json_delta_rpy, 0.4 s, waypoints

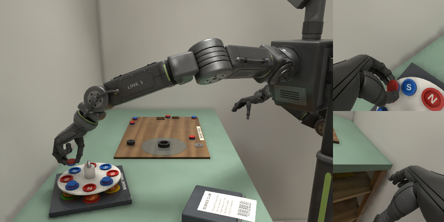R 430 -146 13, 20 29 -93, 98 -5 20, 81, tips 13 -10 103, 18 89 104, 3 90 105, -11 90 102, -24 88 86. L 308 803 90, 1 -1 -100, -57 -82 0, 19, tips 13 -23 104, 20 -55 106, 5 -54 105, -8 -36 47, -18 -35 43. Base. Camera -411 1044 430, 75 -61 -27, -63 -77 -1

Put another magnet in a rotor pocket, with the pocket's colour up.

{"right": {"position": {"x": -0.6, "y": -0.1, "z": 0.3}}, "left": {"position": {"x": -18.7, "y": 23.5, "z": -18.6}, "rotation": {"roll": 0.4, "pitch": 0.2, "yaw": 1.4}, "grip": 0.05, "thumb": {"thumb_x": 0.0, "thumb_y": -3.8, "thumb_z": -0.9}, "index": {"index_x": 0.0, "index_y": 3.3, "index_z": -1.0}, "middle": {"middle_x": 0.0, "middle_y": 2.3, "middle_z": -1.5}, "ring": {"ring_x": 0.0, "ring_y": 0.0, "ring_z": 0.9}, "little": {"little_x": 0.5, "little_y": 1.0, "little_z": 1.5}}}
